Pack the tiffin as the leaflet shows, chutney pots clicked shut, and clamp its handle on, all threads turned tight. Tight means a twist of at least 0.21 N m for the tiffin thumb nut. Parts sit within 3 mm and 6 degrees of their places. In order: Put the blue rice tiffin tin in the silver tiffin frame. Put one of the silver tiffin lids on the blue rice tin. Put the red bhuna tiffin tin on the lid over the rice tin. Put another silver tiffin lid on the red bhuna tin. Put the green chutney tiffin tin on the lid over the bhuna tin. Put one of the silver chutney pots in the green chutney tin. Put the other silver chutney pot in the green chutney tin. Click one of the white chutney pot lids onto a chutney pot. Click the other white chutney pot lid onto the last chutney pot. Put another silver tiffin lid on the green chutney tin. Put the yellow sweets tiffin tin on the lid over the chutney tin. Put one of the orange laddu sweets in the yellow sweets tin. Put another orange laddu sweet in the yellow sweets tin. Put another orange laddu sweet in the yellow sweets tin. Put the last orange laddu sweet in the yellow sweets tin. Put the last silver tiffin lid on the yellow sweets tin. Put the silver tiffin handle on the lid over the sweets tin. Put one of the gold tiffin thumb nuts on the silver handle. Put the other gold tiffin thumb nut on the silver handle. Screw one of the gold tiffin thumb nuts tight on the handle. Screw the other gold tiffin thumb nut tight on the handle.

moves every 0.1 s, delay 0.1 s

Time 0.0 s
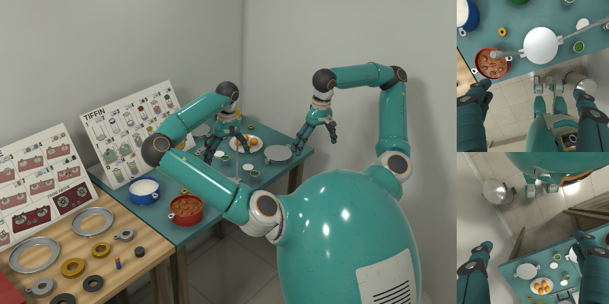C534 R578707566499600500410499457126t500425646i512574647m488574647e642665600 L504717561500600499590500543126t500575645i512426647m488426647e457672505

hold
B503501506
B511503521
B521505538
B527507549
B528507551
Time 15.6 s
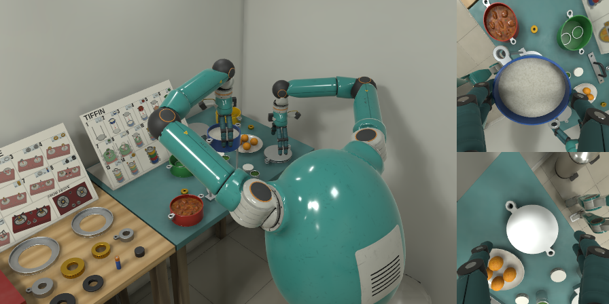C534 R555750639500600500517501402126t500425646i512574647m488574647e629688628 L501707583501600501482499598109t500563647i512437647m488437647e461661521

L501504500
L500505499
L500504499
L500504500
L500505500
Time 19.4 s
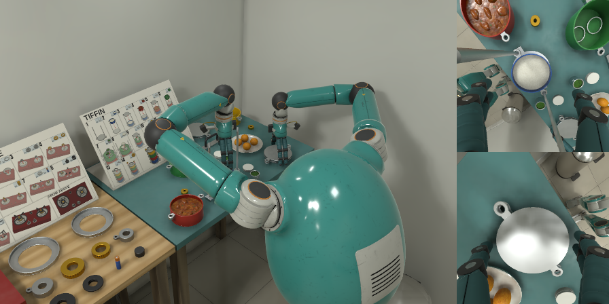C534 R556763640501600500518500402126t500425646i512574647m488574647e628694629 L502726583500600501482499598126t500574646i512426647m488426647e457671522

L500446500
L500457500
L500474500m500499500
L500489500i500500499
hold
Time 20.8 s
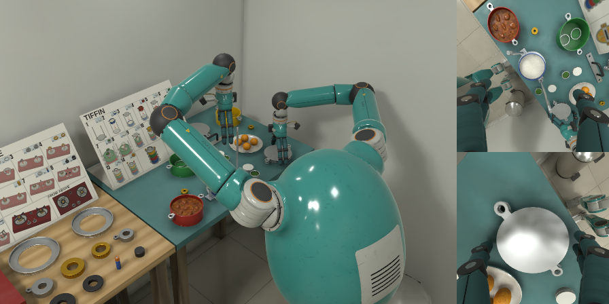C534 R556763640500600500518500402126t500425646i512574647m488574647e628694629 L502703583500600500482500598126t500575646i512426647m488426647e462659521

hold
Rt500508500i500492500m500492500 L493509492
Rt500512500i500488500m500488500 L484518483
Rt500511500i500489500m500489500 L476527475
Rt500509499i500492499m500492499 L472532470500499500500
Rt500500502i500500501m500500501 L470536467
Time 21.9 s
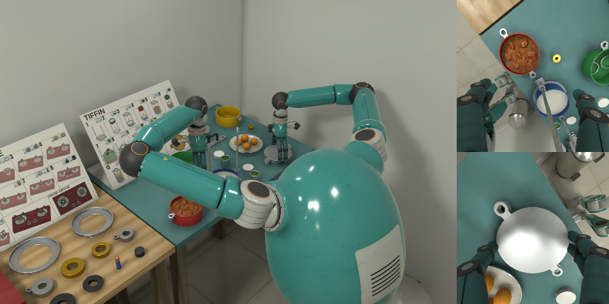C534 R556763640500600500518500402109t500436647i512562648m488563647e628694629 L478730558500600500481500598126t500575646i512426647m488426647e444672492

Ri500488501 L480536478
L489533488
L496522495
L499510499500499500500
hold
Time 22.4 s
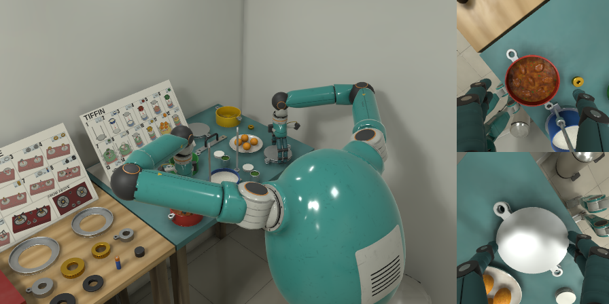C534 R556763640500600500518500402109t500436646i512562647m488562647e628694629 L469748548500600500481500598126t500575646i512426647m488426647e441679479

hold
hold
R499486499
R497469498
R492456493e496478498 L500500500
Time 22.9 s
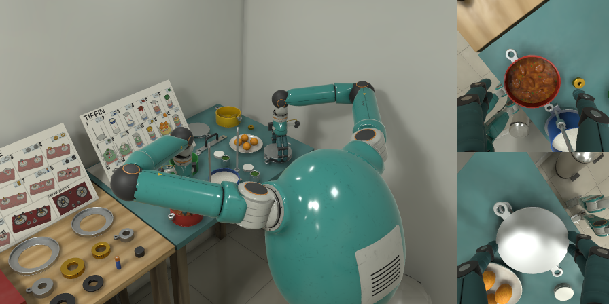C534 R556759639500600500518500402109t500436646i512562647m488562647e628693629 L469749548500600500480500598126t500575646i512426647m488426647e441679479

R487449488
R484445486
R483446486
R483445486
R483445485500500499500e479475495
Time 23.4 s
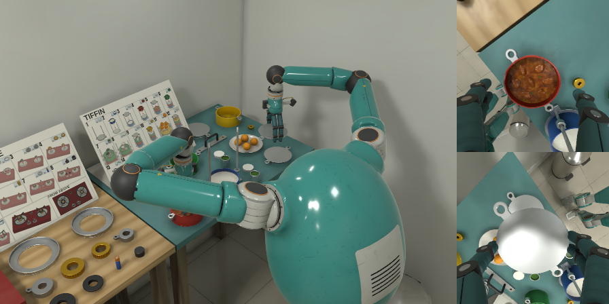C534 R548730633500600500518500402109t500436646i512562647m488562647e623681628 L469749548501600500480500598126t500575646i512426647m488426647e441679479

R481447483
R477449480
R472457475e466477490
R467465469500499499500e464471485
R462476464e460475483
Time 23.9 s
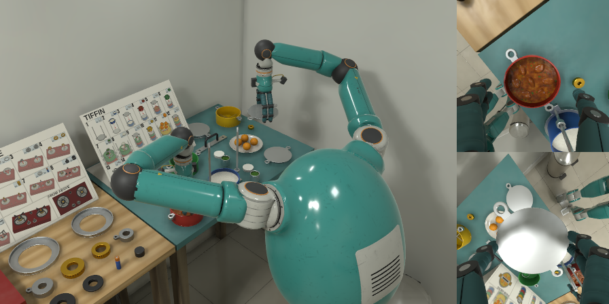C534 R536703621501600500519499402109t500436646i512562647m488562647e608668624 L469749548500600500480500598126t500575646i512426647m488426647e441679479

R458487461e457487484
R457494460e456493483
R457499460e456495480
R457500459e456495476
R459502460e458498474
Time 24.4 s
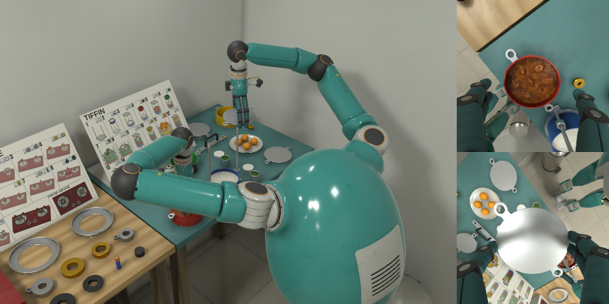C534 R512698599502600500519499402109t500436646i512562647m488562647e583660614 L469749548500600500480500598126t500575646i512426647m488426647e441679479

R467508468e468500479
R477513478
R489510490
R497507497
hold
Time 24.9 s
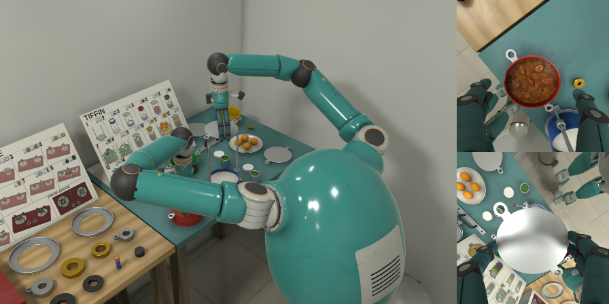C534 R499702586502600500519499402109t500436646i512562647m488562647e568661604 L469749548500600500481500598126t500575646i512426647m488426647e441679479

R500501500500499500500
hold
hold
hold
R505504495
R508508490
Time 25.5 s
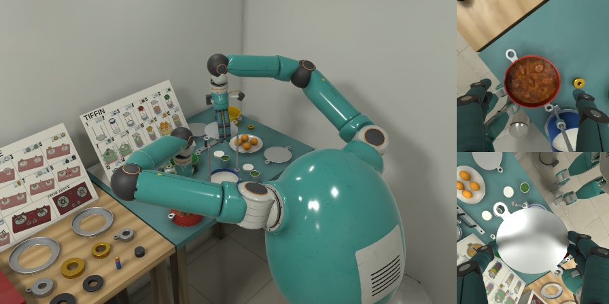C534 R499703586502600499520499402109t500436646i512562647m488562647e568662604 L469749548500600500480500598126t500575646i512426647m488426647e441679479

R506506492499501500500
hold
hold
hold
R500501500
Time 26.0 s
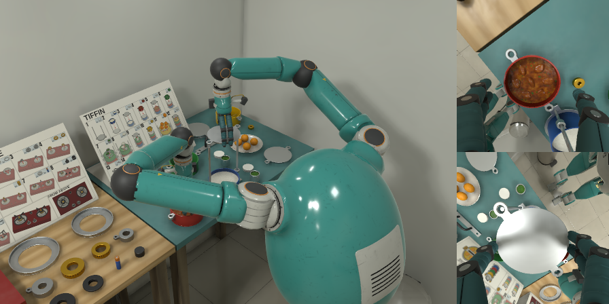C534 R501705583502600499519498402109t500436646i512562647m488562647e569662606 L469749548501600500480500598126t500575646i512426647m488426647e441679479

R500503500
R500505500
R500506500
R500506500
R500505500
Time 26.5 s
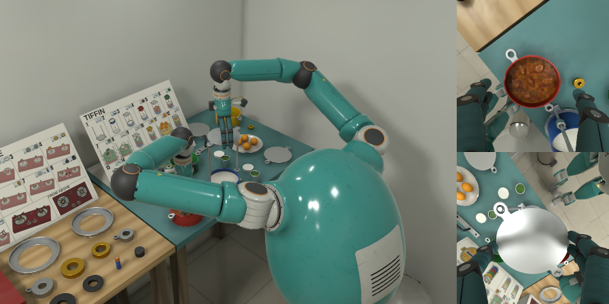C534 R501707583502600499519498402109t500436646i512562647m488562647e569663606 L469749548501600500480500598126t500575646i512426647m488426647e441679479

R500505500
R500505500
R500506500m500487502
hold
hold
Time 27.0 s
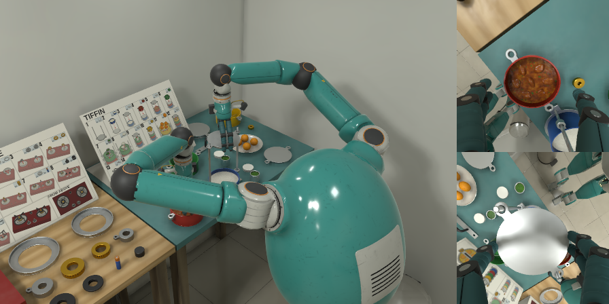C534 R501710583502600499519498402109t500436646i512562647m488562647e569665607 L469749548500600500480500598126t500575646i512426647m488426647e441679479

R500500500
hold
hold
R500509500
R500522499e502508505
R500533499e501511506
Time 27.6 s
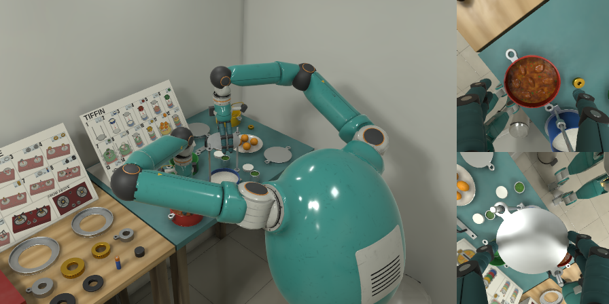C534 R501713583502600499519498402109t500436646i512562647m488562647e569666608 L469749548500600500480500598126t500575646i512426647m488426647e441679479

R501538500
R501539499
R500540499500499501500
R501541499
R501540499e498518504
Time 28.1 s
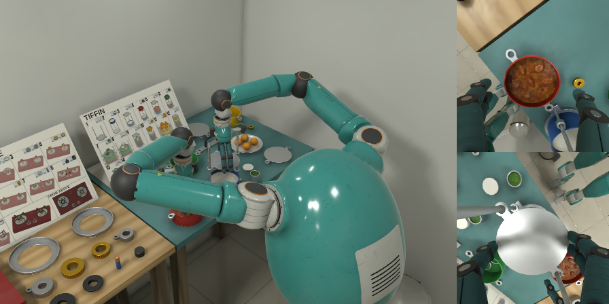C534 R501735584502600499519499402109t500436646i512561647m488562647e569675611 L469749548500600500480500598126t500575646i512426647m488426647e441679479

R501534498
R501528498
R501521499
R500513499
R500506499
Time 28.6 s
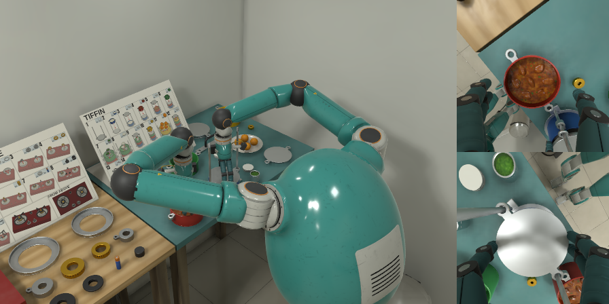C534 R501751584502600499519499402109t500435646i512561647m488562647e568684613 L469749548501600500480500598126t500575646i512426647m488426647e441679479

hold
hold
Rt500511502i500494501m500492501 L501509500
R500499499t500503500i500499500m500498500 L501518500500500501500
R500492499t500499500i500501500m500501500 L501521499
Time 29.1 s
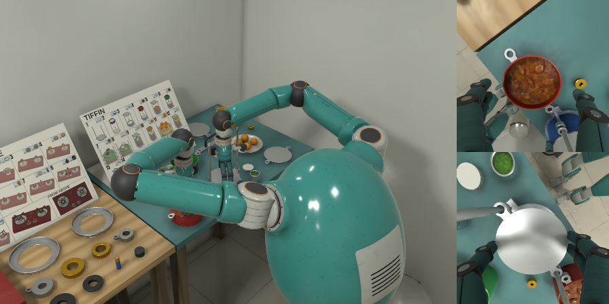C534 R501752583502600499519499402109t500435646i512561647m488561647e567685613 L469752548500600500481500598126t500575646i512426647m488426647e441680480

R500482500t500498500i500503500m500503500 L501519499
R500468501t500497500i500504500m500504500 L501515499
R500458501t500496500i500506500m500506500e504476496 L500511500
R499448501t500492500i500509500m500509500e504469493 L500506500
R499443501501500501500t500494500i500508500
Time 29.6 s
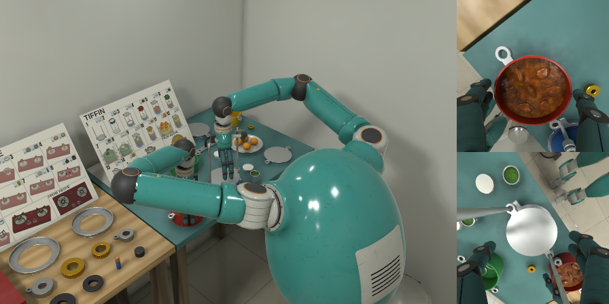C534 R501736583501600499520499402121t500429645i512567647m488568647e569678612 L470760548500600500480500598126t500575646i512426647m488426647e440684481

R500442501 L500500500
R500442501m500501500
R499449501500501500500
R499459500e500478488
R500476500e500486492
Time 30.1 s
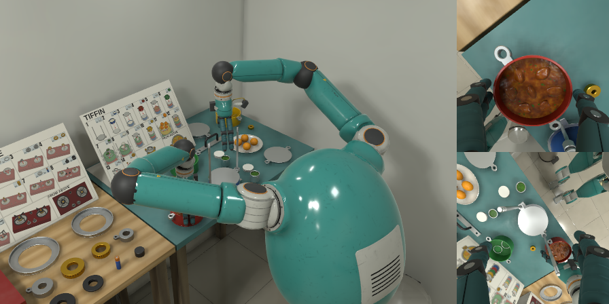C534 R501705583500600499519500402126t500424645i512574647m488574647e570664607 L470760548500600500480500598126t500575646i512426647m488426647e440684481

R500490500
R500497500
hold
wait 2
Lt500492500i500509500m500508500
Lt500488500i500512500m500512500
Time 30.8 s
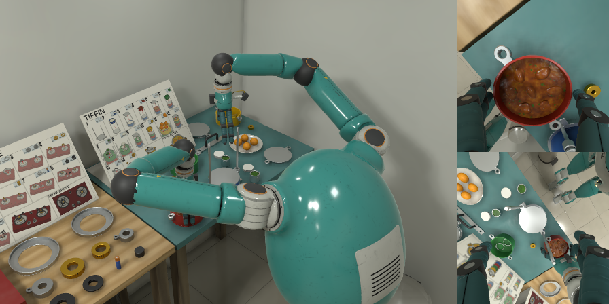C534 R501701583500600500519500402126t500424645i512574647m488574647e570660605 L470760548500600500480500598126t500575646i512426647m488426647e440684481

Lt500489500i500511500m500511500
Lt500496501i500499500m500499500
Lt500494503i500503502m500503502
Lt500485504i500511503m500511503
Lt500478503i500518503m500518503
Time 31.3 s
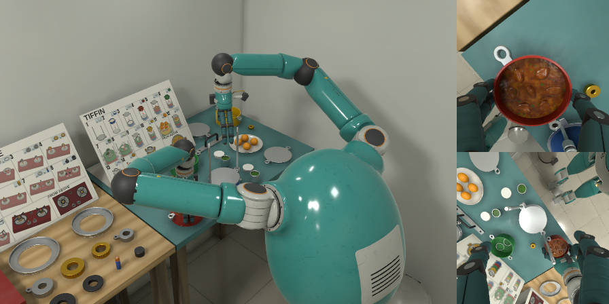C534 R501701583500600500519500402126t500424645i512574647m488574647e570660605 L470760548500600500480500598112t500565647i512436648m488436648e440684481

Li500516502m500516502
Lt500477501i500517501m500517501
hold
Li500517502m500517502
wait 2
R508507508 L500486500
R517515518 L500471500e503484495
R526522527 L501456501
